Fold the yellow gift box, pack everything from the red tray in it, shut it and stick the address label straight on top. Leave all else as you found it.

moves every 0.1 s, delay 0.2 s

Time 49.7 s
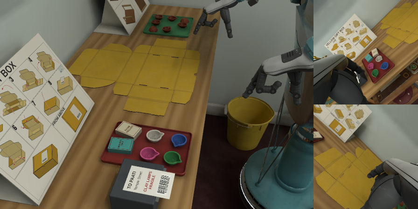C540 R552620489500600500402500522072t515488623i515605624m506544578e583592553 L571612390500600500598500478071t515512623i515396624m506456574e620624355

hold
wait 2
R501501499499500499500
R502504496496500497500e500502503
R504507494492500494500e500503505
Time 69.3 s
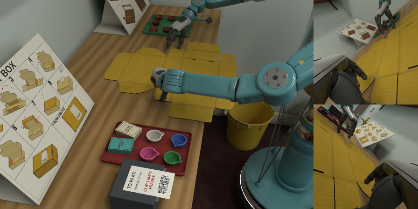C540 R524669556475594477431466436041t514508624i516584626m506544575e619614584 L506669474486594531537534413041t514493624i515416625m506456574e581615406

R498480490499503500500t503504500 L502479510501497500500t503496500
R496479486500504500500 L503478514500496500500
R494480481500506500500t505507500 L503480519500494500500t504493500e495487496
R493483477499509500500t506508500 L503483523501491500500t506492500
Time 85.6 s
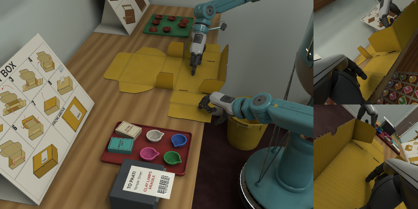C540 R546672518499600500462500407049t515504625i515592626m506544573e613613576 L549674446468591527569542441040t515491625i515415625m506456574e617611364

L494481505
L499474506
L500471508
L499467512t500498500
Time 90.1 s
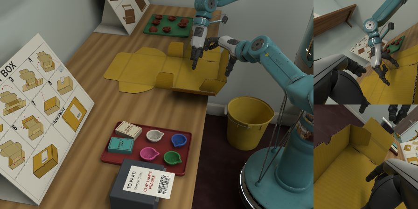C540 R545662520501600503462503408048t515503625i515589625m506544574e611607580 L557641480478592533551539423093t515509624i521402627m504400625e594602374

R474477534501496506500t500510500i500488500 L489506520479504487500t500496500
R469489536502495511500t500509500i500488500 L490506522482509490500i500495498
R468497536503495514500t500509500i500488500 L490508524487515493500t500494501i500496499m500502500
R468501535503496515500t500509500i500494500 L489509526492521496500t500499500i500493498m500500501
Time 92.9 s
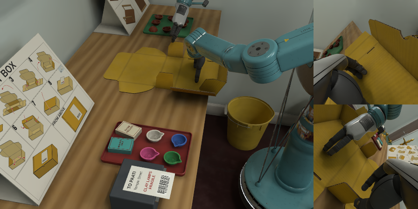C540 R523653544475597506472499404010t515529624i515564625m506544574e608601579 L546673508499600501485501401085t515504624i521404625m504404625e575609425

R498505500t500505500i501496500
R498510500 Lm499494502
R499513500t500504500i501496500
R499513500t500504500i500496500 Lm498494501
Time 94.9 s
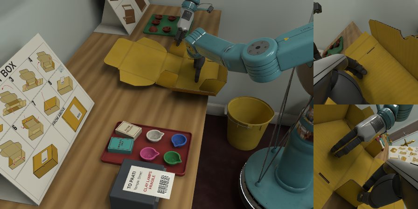C540 R529657543470595507471498404000t514541624i517553626m506544567e614605586 L546673508499600501485501401085t515503624i521404625m505403625e574608425

R521501495500500502500t503513495m500500497
R522504495500499502500 Lm498494501
R522508495501499502500
R521510495501499502500t504513495m500501499 Lm498495501
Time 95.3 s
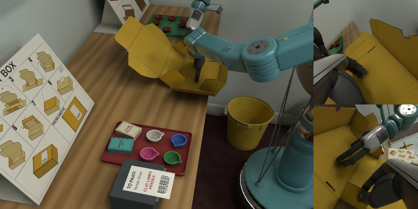C540 R538657541466594508471497404000t514541624i517553626m506544564e621606592 L546673508499600501485501401085t516503624i521404625m504401625e574608425

R518512496500500501500 Lt499500500
R516514496500500501500 L500509498m498496501
R514515497 L500502498
R512515497501500501500 L500494498
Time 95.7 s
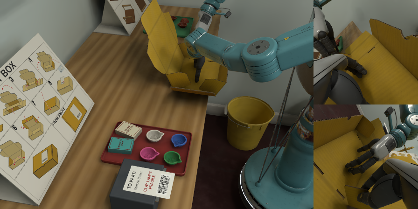C540 R545660539463592508472497404000t514541624i517553626m506545563e627608596 L546673508499600501485501401085t515503624i521404625m504401625e574608425

R507511499 L499487499m498498501
L499482500m500503500
R501504500500499499500 L500487499m502505499
Rt505513496i502486495
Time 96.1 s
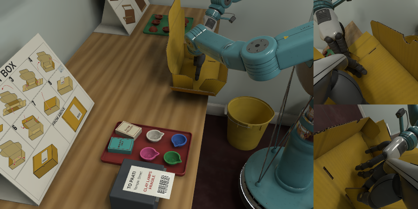C540 R548663538461592509471497404000t514541624i517553626m506545563e630610597 L546668508499600499485499401087t515503624i521404625m502398626e573606424

hold
Lm500501500
hold
hold
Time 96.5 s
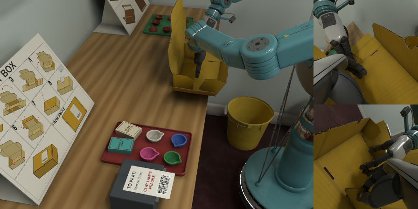C540 R548663538461592508472497404000t516541624i518553626m506545563e630610597 L546667507499600499485498401085t515503624i521404625m504403625e573605423

Rt504522490i502476488m500500501 L500479500t500495500i500506500m500505500
Rt506534482i505465479 L500459497500499500500
Rt507536480i507463477 L500454485499496500500t500495500m500505500
Rt507536479i507464477m500500499 L500463473499492499500t500497500i500503500m500502500e496478466
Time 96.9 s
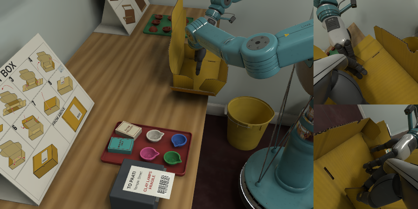C540 R548663538461592508472497404000t515541624i518552626m506545564e630610597 L546658507499600499486499401077t515499624i521408625m504406625e571601421

L500471461499489499500t501491501i500507501m500504500
L500476454498486499500t500499500i500500501m500501500
L501480451498485500500i500498500m500501500
L501484452499484500500
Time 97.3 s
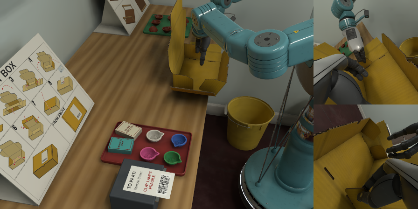C540 R548663538462592508472497404000t515541624i516552626m506545563e630610597 L546645492500600497501497400066t515493625i521413626m504410625e572593404

L501488453501484500500
L501492453502483500500t500501500
L502495454502482500500
L502497455502482500500
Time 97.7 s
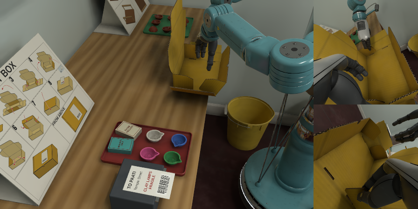C540 R548663538462592508472497404000t515541624i516552626m506545563e630610597 L546639472499600498525498403071t515496624i521409625m504410625e580589384

L502497455503482501500
L502499454503482501500
L502503454504482502500
L502509455505483503500
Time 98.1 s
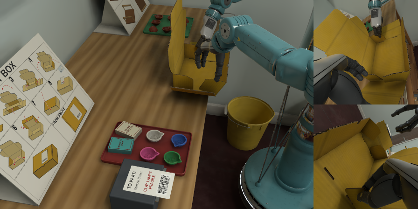C540 R548663538462592508472497404000t515541624i516552626m506545563e630610597 L547638453498600502550502413072t515497625i521409625m504410625e594586368

L503516455506483504500
L503520458506485505500
L503514474504491503500
L501506491
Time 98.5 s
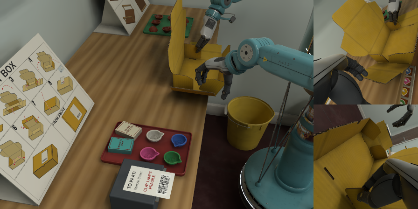C540 R548663538462592508472497404000t515541624i516552626m506545563e630610597 L548644435491599509569512428072t515497625i521409625m504410625e610581357

L500501499500499500500
hold
L500500500
hold
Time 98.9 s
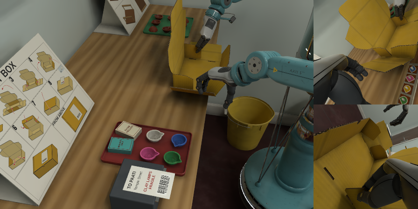C540 R548663538462592508472497404000t515541624i516552626m506545563e630610597 L549645432490599510571514431072t515497625i521409625m504410625e612580356

L499510501502500502500
L500526503505500505500
L503532508507500507500
L507523516507499508500
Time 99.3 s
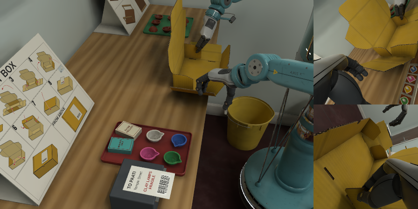C540 R548663538462592508472497404000t515541624i516552626m506545563e630610597 L548650433486598513570519431072t515497625i521409625m504410625e612582356

L511508524507499508500
L513495530507498508500e498514504
L513490533507497508500
L512488533508497508500
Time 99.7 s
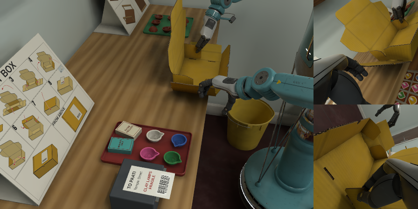C540 R548663538462592508472497404000t515541624i516552626m506545563e630610597 L552655442476594522569533435072t515497625i521409625m504410625e612588357

Rt509536480 L513492531508496508500
L513495529507495510500
R500506501 L513499527508494511500i500501500
R501511501500501500500 L513502525509492512500
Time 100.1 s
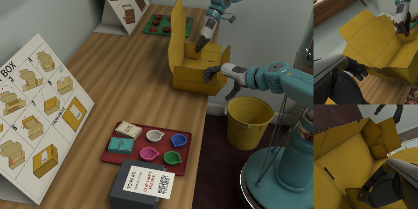C540 R548663538462592508472497404000t515541624i516552626m506545563e630610597 L557651456463588530567548444072t515497625i521409625m504410625e611598360

R501516501500502500500 L513505523509490513500
R501519502501502499500 L513507522508488514500e515546524
R502519502 L512507522507487512500i501500500
Rt506536480 L508506523505486509500
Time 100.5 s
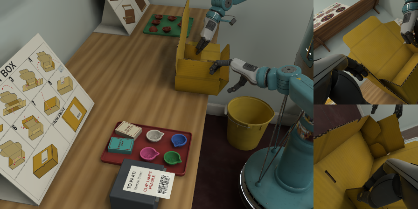C540 R549665538460591508470496405000t515541624i517552626m506545563e631611596 L562652465443575534564566460071t515497625i521410625m504410625e616616368

L502506523502486504500i501499500
L497505522499487499500
L491503519497491494500
R501518502 L486502515496498491500i502499501
